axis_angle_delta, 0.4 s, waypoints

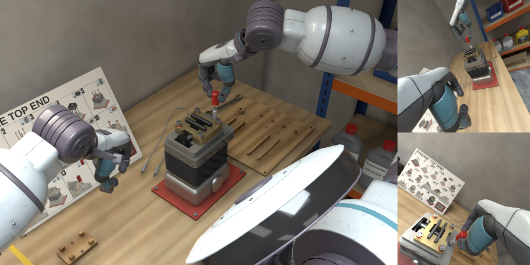R 635 -383 1101, 0 0 -100, 100 8 0, 5, tips 22 39 153, 24 75 155, 9 55 79. L 617 -44 1047, 1 0 -100, -49 87 0, 12, tips 24 -35 134, 26 -81 136, 9 -54 93. Base. Camera -30 322 1786, 55 -53 -65, -70 -71 -1

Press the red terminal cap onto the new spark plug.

right position: -0.1 0.0 -0.2; rotation: 0.78 -0.49 0.40 0.2; gripper: 0.0; thumb: 0.1 1.3 -0.4; index: 0.2 -1.3 -0.4; middle: 0.0 0.0 0.0
left position: 0.0 0.0 0.0; thumb: 0.0 0.1 0.0; middle: 0.0 0.0 0.0
base: 0.0 0.0 0.0
